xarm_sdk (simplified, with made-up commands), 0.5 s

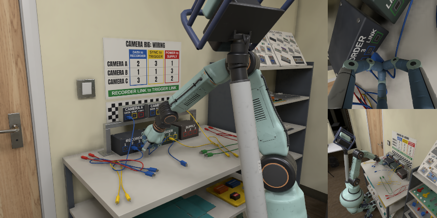R 526 150 888, 64 2 -77, -77 -6 -63, 1, tips 0 -7 130, 8 4 133, -9 4 132. Base. Camera -403 773 1296, 77 -61 -20, -62 -79 0
arm.set_servo_cartesian([526.2, 149.9, 888.1, -140.6, -1.3, -87.0])
arm.set_gripper_position(9)
arm.move_thumb(0.0, -7.1, 130.2)
arm.move_index(8.5, 3.8, 132.7)
arm.move_middle(-8.9, 4.0, 132.4)
base.move(0.0, 0.0, 0.0)

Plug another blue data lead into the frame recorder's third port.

arm.set_servo_cartesian([536.4, 151.5, 887.0, -141.0, -3.0, -85.7])
arm.set_gripper_position(0)
arm.move_thumb(0.0, -5.6, 129.5)
arm.move_index(1.5, 0.7, 127.8)
arm.move_middle(-2.3, 1.6, 128.0)
